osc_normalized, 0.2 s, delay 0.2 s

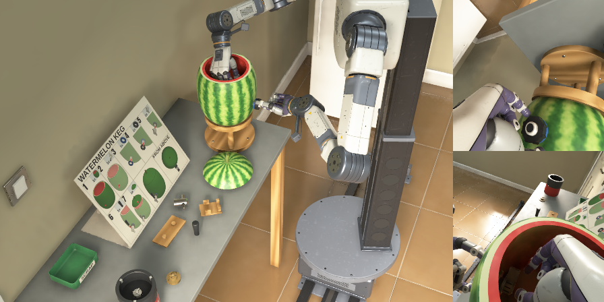R 461 16 255, -40 9 -91, 34 94 -5, 12, tips 14 28 124, 15 66 126, 6 44 74, -10 40 66, -21 39 60. L 374 49 196, 94 -33 0, 22 64 74, 31, tips 15 -15 125, 15 -79 125, 6 -43 74, -10 -40 66, -21 -39 60. Base. Camera 323 1679 1593, 8 -71 -70, -100 -6 -5

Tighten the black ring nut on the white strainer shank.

[0.000, 0.000, 0.000, 0.000, 0.000, 0.000, 0.74, 0.000, 0.000, 0.000, 0.000, 0.000, 0.000, 0.000, 0.000, 0.000, 0.000, 0.000, 0.000, 0.000, 0.000, 0.000, -0.006, 0.000, -0.005, -0.507, 0.195, -0.012, 0.36, 0.000, 0.000, 0.000, 0.000, 0.000, 0.000, 0.000, 0.000, 0.000, 0.000, 0.000, 0.000, 0.000, 0.000, 0.000, 0.000, 0.000, 0.000]
